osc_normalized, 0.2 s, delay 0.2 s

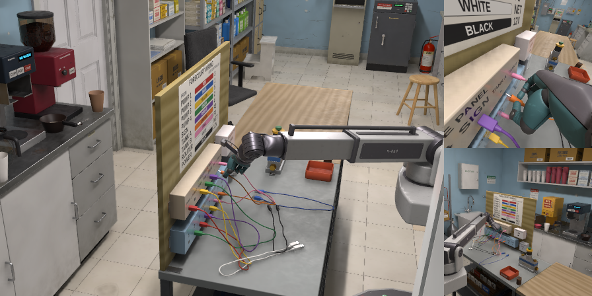R 761 292 174, 48 7 -87, 7 -100 -5, 0, tips 18 37 105, 19 56 104, 7 32 69, -8 29 63, -17 31 56. Base. Camera 331 1957 1028, 24 -89 -40, -96 -27 2

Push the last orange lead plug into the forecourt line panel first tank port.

[0.004, 0.001, 0.017, 0.001, 0.166, -0.001, 0.99, 0.000, 0.000, 0.000, 0.000, 0.000, 0.000, 0.000, 0.000, 0.000, 0.000, 0.000, 0.000, 0.000, 0.000, 0.000, 0.000, 0.000, 0.000]
